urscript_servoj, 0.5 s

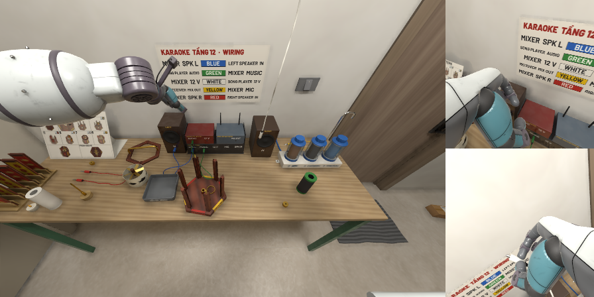R joints 119 54 -67 112 68 -82 117, 674 -172 815, 52 62 -58, 77 -64 0, 0, tips 26 44 133, 29 68 135, 9 55 79. L joints 109 58 -98 126 48 -74 127, 675 174 431, 36 -43 -83, -76 -65 0, 15, tips 24 -33 133, 26 -83 135, 9 -55 93. Torso joints 560. Base. Head 0 45. Camera 121 0 743, 71 0 -71, 0 -100 0
servoj([2.0775, 0.9480, -1.1742, 1.9580, 1.1787, -1.4283, 2.0362]) # right
rq_move(255) # right
set_thumb([0.026, 0.044, 0.133]) # right
set_index([0.029, 0.068, 0.135]) # right
set_middle([0.009, 0.055, 0.079]) # right
servoj([1.9057, 1.0178, -1.7076, 2.1946, 0.8320, -1.2877, 2.2201]) # left
rq_move(223) # left
set_thumb([0.024, -0.033, 0.133]) # left
set_index([0.026, -0.083, 0.135]) # left
set_middle([0.009, -0.055, 0.093]) # left
set_torso([0.560])
set_base([0.000, 0.000, 0.0000])
set_head([-0.0014, 0.7844])

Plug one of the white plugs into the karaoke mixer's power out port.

set_thumb([0.028, 0.057, 0.127]) # right
set_index([0.030, 0.054, 0.126]) # right
set_thumb([0.024, -0.034, 0.133]) # left
set_index([0.025, -0.084, 0.135]) # left
set_base([0.000, 0.000, 0.0002])
set_head([-0.0025, 0.7844])
